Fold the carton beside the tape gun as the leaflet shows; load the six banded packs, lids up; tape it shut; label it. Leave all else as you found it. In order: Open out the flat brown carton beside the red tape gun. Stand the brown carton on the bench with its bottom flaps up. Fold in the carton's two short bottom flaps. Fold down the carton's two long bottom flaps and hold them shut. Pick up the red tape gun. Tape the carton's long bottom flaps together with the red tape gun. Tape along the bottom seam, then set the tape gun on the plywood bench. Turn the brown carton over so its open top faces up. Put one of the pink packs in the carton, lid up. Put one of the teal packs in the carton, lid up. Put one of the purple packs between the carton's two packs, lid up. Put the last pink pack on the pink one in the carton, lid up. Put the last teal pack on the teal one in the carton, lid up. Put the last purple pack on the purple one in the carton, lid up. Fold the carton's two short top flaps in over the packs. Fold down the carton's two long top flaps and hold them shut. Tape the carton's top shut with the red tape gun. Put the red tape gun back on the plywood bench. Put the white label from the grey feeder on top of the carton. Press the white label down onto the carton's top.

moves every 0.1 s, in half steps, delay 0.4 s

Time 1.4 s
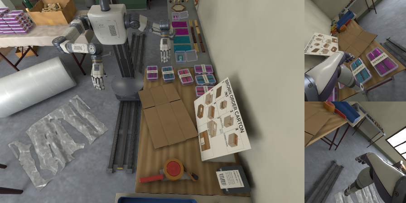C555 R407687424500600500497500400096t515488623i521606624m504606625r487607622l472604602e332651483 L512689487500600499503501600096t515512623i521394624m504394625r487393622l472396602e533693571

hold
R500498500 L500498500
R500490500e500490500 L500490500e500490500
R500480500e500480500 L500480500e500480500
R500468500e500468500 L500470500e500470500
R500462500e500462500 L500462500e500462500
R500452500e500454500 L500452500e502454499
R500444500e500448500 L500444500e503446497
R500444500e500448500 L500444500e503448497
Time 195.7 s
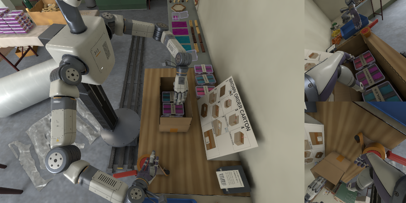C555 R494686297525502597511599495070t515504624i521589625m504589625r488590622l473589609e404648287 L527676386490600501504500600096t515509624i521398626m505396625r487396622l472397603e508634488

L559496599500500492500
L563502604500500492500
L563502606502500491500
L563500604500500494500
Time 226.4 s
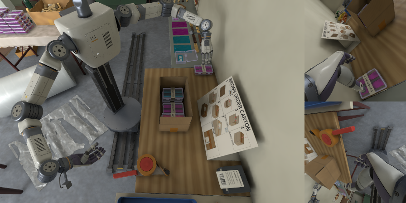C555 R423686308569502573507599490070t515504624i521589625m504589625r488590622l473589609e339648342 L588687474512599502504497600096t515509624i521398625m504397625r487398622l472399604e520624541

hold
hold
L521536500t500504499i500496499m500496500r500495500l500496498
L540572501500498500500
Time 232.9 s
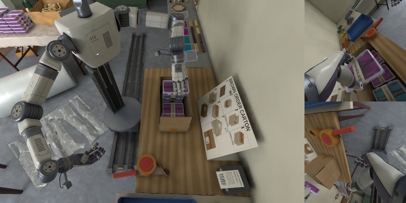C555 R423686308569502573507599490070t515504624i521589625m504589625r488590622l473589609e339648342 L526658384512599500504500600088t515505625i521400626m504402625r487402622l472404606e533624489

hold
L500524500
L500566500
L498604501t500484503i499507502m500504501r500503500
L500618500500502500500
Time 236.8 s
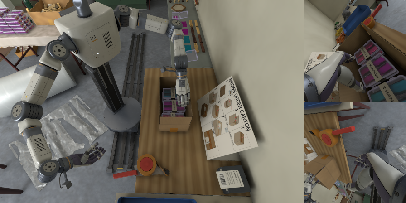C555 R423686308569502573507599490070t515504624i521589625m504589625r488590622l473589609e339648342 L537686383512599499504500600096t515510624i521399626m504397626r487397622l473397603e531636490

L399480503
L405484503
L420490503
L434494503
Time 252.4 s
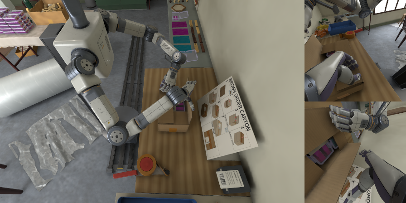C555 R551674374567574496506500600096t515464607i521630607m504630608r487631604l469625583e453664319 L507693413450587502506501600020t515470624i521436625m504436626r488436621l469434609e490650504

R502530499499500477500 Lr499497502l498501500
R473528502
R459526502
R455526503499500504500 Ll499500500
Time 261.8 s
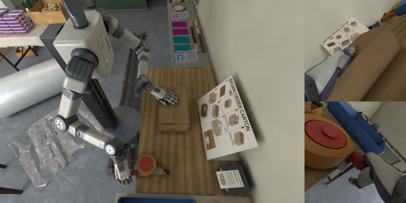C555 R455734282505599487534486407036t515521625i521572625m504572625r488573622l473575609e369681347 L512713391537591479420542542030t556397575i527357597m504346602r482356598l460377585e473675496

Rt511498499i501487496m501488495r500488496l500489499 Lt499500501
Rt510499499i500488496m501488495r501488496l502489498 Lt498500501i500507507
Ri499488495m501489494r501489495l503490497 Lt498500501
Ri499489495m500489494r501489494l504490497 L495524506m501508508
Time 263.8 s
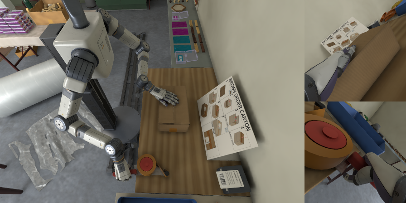C555 R455734282505599487534486407000t541532622i520531602m505527590r491525588l480535592e369681347 L512713391537591480420542542030t557396574i527357597m504346601r482355597l460377585e473676496

Rt496521481i500499496m500501496r500501496l503496492
Rt496520480i500498495m500501496r500501497l503496492 Lt497500502i501508508
R499500498500500500500t496519481i500498495m500501497r499502497l503496492 Lt498500501
Ri500498494m500502496r499502497l504497492 Lt496500501m501509508
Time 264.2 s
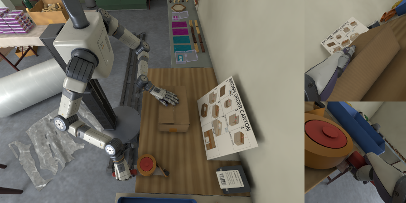C555 R455734282505599487534486407000t540560609i519531598m505527584r492523581l481531586e369681347 L512713391537591480420542542030t556396574i527357597m504346602r482355597l460377585e473676496

Rl505497492 Lt497500501
R502502499t499515484i499497494m501502496l504497492 Lm501508507r501504505
Lt497500502i501508509m501508508
Rt502514484i499496492m500501496 Lm501509509
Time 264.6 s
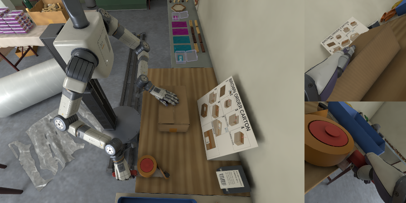C555 R455734282505599487534486407000t538569601i519532595m505528580r492524577l481528580e369681347 L512713391537591480420542542029t555396575i527357597m504346602r483355597l460377585e473676496

R502488499t501513485i499496491 Li501507508
R502464499i499496491e493488483 Lt498500501i501507507
R502442499i499496491 Lt499500501m501510510r501504504
R504432499i500497491
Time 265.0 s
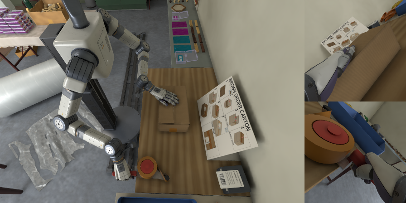C555 R455734282506599487534486407000t537572598i519531591m506529578r492524576l482527578e369681347 L512713391537591480420542542029t554396575i527357597m504347601r483355597l460377585e473676496

R514436490494500487500 Lt500500501i501506507
R533448471485498465500 Lt500501500
R550458458478498446500 Lt501500500
R554460457475496439500 Lt496499500i501507508r500504505
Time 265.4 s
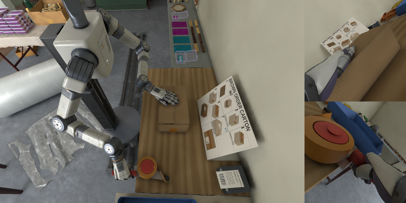C555 R455729282504599487534486407000t539572597i519530585m506529578r493524575l482526577e368679345 L512713391537591480420542542029t554396575i527357597m504347602r483355598l460377585e473676496

R553456461473494437500 Lt499500500i500508508
R548450467468490436500 Li500509509
R548446473465488439500 Lt495499501i500510509m501510511
R546446480462486444500 Lt502500500i500507507r500505505
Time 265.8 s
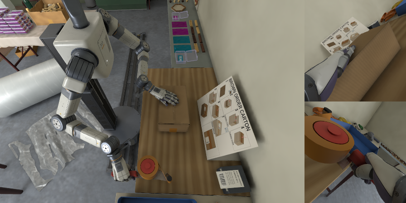C555 R460719277521595479531473409000t539572597i519530582m506529578r493524575l482526577e368680347 L512713391537591480420542542030t555396575i527356597m505347602r483355597l460377585e473676496

R547446488456484453500 Lt498499501i501506506
R548450498451482461500 Lt500501500m501509510
R550450508443482471500 Lt500501500m501508509r501504503
R550454514439484479500 Lt502501500m501511510
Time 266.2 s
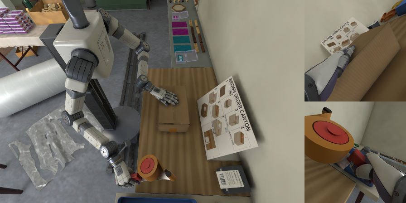C555 R472707269560570462519442421000t539572597i519530582m506529578r493524575l482526577e378690361 L512713391537591480420543542029t553396575i527357597m505347602r482355598l460377585e473676496

R551456518437486485500 Lt500501500m501510509
R552460522437488492500 Lt503501500i500506506m500513512r500505505
R555460523436488496500 Lt501501500m500509509
R556462525437490500500e556500471 Lt503501501
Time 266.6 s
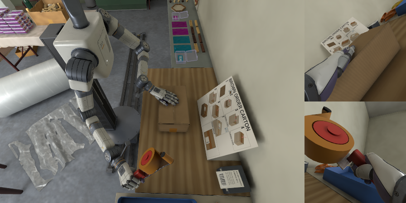C555 R481698268577543453511418443000t539572597i519530582m506529578r493524575l482526577e391695368 L511713391537591480420542542029t553396574i527357597m505346602r482355598l460377585e473676496

R556464525438488502500e547498463
R558466526439488506500e538494451
R557470523438486510500e523490439 Lt501501501
R558472518439484512500 Lm500510510
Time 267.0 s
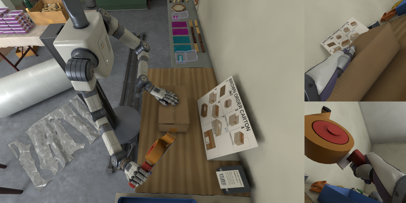C555 R491689272583516447509402484000t539572597i519530582m506529578r492524575l482526577e405698367 L512713391537591480420542542029t555396574i527357597m505347602r483356597l460377585e473676496

R557474514441482513500 Lr500505506
R556472512442482515500 Lt501501501
R556472512443480517500
R555472515443480519500 Lr501504505
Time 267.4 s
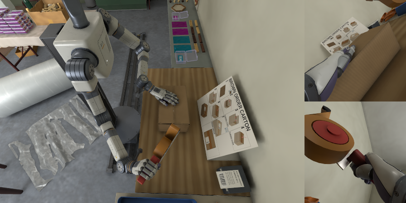C555 R503681277587495452512406533000t539572597i519529582m506529578r492524575l482526577e414696355 L512713391537591480420542542029t555396574i527357597m504346602r482356597l460377585e473675496

R559472522444476521500
R559470530446474521500
R561470542448470522500
R561472557448468522500e525456436
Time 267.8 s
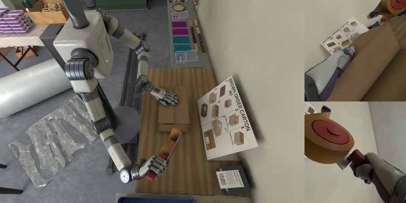C555 R514675281593487467515429569000t539572597i519529582m506529578r492524575l482526577e417690339 L512713391537591480420542542029t555396574i527357597m504346602r482355598l460377585e473675496

R561476571451466523500 Lt502501501r500504504
R559482585451464523500
R545490572462470520500
R523494541481482512500
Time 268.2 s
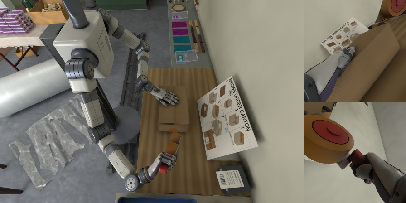C555 R525670288599491488508462592000t539572597i519529582m506529578r492524575l482526577e420682325 L511713391537591480420542542029t555396574i527357597m504346602r482355598l460377585e473676496

R508498512495494506500 Lt503502501
hold
hold
Lt502501501
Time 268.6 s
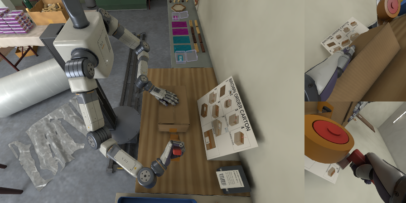C555 R534668302600502508492489599000t539572597i519529582m506529578r493524575l482526577e424676319 L512713391537591480420542542029t555396574i527357597m504346602r482355597l460377585e473676496

R501500504502500501500
R503504524504500501500
R505506544506502500500 L497526505t502502501
R505506553506502500500 L497528505
R505502544 L495530506
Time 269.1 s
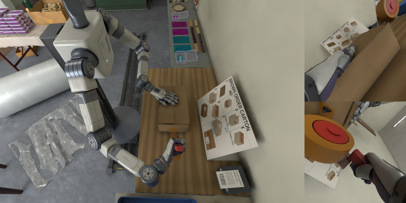C555 R535668304599504511489491599000t539572597i519529582m506529578r493524575l482526577e425675318 L512713391537591480420542542029t555396574i527357597m504346602r482355597l460377585e473676496

R505500536502500499500 Lt504502501i501505507
R503498530e495514518 Lt505503501m501511510
R502498522t500513486e498512515 Lt504502501
Rt501513485i500499496e499508511 Lt503502501i501507508m501511511
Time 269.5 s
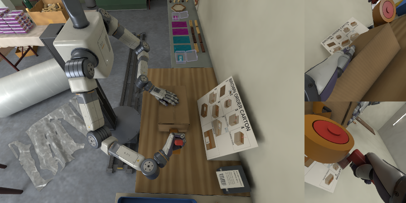C555 R536668312599503510490488599000t539572597i519529582m506529578r493524575l482526577e423678321 L512713391537590479420543542030t555396574i527357597m504346602r482355597l460377585e473676496

Ri500500497 Lt503502501i500508508
Lt501501501i500509509m500512512
Ri500500498 Lm500511512r500504505
R502498506 Lt500501501i501506506
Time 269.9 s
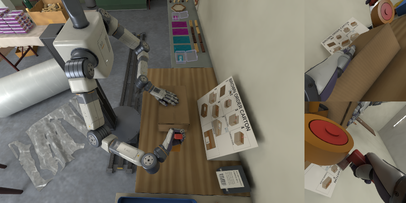C555 R536668316599502511490491599000t540572597i519529581m506529578r492525576l482527578e422681324 L512713391538590479420543542031t556397574i527356596m504346601r482355597l460377585e472676496

R503498511 Li501505505r501504505
R504488513 Lm501510510
R503476510 Lt496500502i501506506
R502462506 Lt501501502
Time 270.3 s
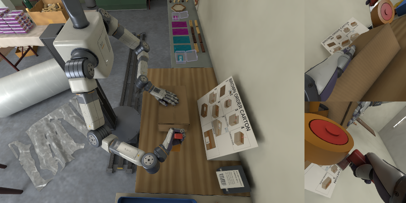C555 R536668316599502511489491599000t541572596i519530581m506529578r492525576l482527578e422681324 L511713391538590479420543542030t556397574i527356597m504346602r482355597l460377585e472676496

R501458504t500513485 Lt497500502
R503456503t501513485i500501497 Lt501501502m501511511
R503456503 Lt500501502i501506507
R503464503 Lt500501502
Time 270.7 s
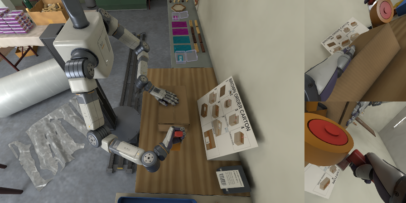C555 R536665318599502511489492599000t541571596i519530581m506529578r492525576l482527578e422680323 L511713391538590479420543542030t555397574i527356596m504346601r482355597l460377585e472676496

R503480503 Lt498500502
Lm501511510
Lt496500502
R503500503 Lt497500502m501512511r501505504
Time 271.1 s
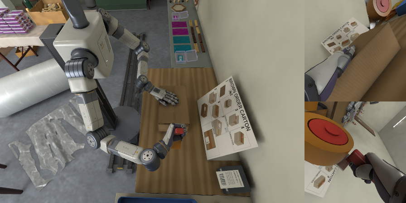C555 R536657318599503511489492599000t542572595i519531580m506529578r492525576l482527578e422678320 L511713391538590479420543542030t555396574i527356596m504346601r482355597l460377585e472676496

R503498503 Lt495500502
R503486503 Lt498500501
R504472505 Lt497500501r501505505
R503462518504502501500 Lt498500501m502512512
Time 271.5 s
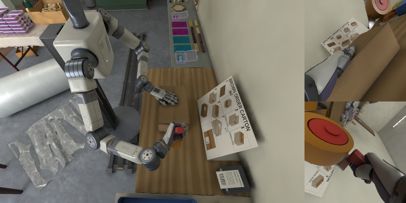C555 R536656318599502511489492599000t542572595i519531580m506529578r492525576l482527578e422677320 L511713391538590479420543542030t555396574i527356597m504346601r482355597l460377585e472676496

R503464532498502499500 Lt499500501i502507506
R504472543493500498500
R505482544489500499500 Li502506506
R506488542488502502500 Lt497500501i501507507
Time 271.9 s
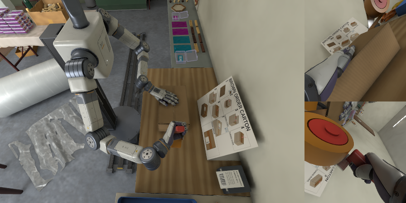C555 R536652318599502511489492599000t542571595i519531580m506529578r492525576l482527578e422677319 L511713391538590479420543542030t554396574i526356597m504346601r482355597l460377585e472676496

R505494544488502502500 Li501506506m502513512r502505506
R505496544488502502500 Li501507507
R504498547488502502500e498500501 Lt499501502m502513513
R505500551486502502500
